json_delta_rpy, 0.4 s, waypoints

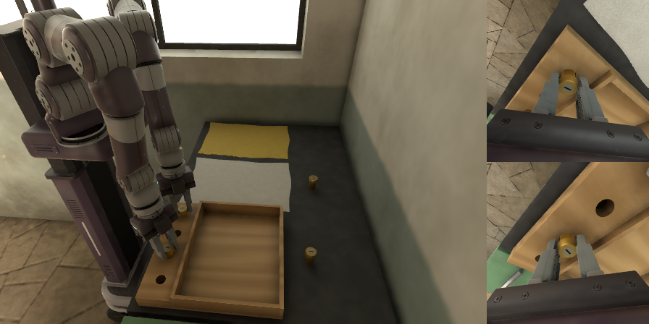R 288 -349 62, 19 -13 -97, 56 83 0, 29. L 289 -212 63, 9 -15 -98, 87 50 0, 29. Base. Camera 542 -785 687, -10 79 -61, 99 11 -2

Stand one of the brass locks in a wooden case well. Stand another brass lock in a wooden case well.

{"right": {"position": {"x": 1.0, "y": -0.2, "z": -8.4}, "grip": 0.42}, "left": {"position": {"x": 0.1, "y": 0.5, "z": -8.9}, "rotation": {"roll": -0.1, "pitch": 0.0, "yaw": 0.0}, "grip": 0.47}, "base": {"forward": 0.0, "left": -0.1, "turn_left": 0.0}}
